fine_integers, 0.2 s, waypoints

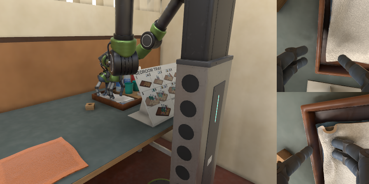R 600 -41 46, 0 29 -96, -1 -96 -29, 34, tips 0 -27 146, 12 24 146, -12 24 147. L 430 -27 83, 0 5 -100, 0 -100 -5, 54, tips 0 36 146, 12 -35 147, -12 -35 147. Base. Camera -375 678 448, 63 -71 -31, -75 -66 0
59963,-4137,4618,-28423,96,-53,3365,0,-2708,14597,1152,2375,14623,-1151,2359,14674,43009,-2654,8320,-30919,12,-63,5419,0,3628,14577,1151,-3498,14707,-1152,-3504,14667,0,0,0

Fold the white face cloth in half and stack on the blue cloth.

59914,-4525,4395,-28444,90,-30,3326,0,-2470,14493,1152,2505,14671,-1152,2482,14731,43040,-2686,8312,-30929,4,-36,5434,0,3656,14579,1151,-3526,14707,-1152,-3533,14667,5,0,-2
